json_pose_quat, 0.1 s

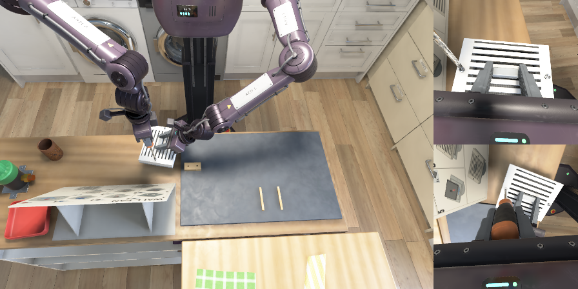R 466 -176 245, 1 0 -100, -98 -21 0, 29. L 400 -156 103, -16 -76 -64, -98 21 0, 39. Base. Camera 916 -11 1000, -48 6 -87, 6 100 4
{"right": {"position": [0.466, -0.176, 0.245], "rotation": [0.001, -0.777, 0.629, -0.003], "gripper": 0.029}, "left": {"position": [0.400, -0.156, 0.103], "rotation": [0.332, 0.568, -0.704, 0.268], "gripper": 0.039}, "base": [0.000, 0.000, 0.000]}

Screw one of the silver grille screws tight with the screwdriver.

{"right": {"position": [0.467, -0.175, 0.245], "rotation": [0.001, -0.898, 0.440, -0.001], "gripper": 0.000}, "left": {"position": [0.400, -0.155, 0.100], "rotation": [0.330, 0.569, -0.704, 0.267], "gripper": 0.030}}
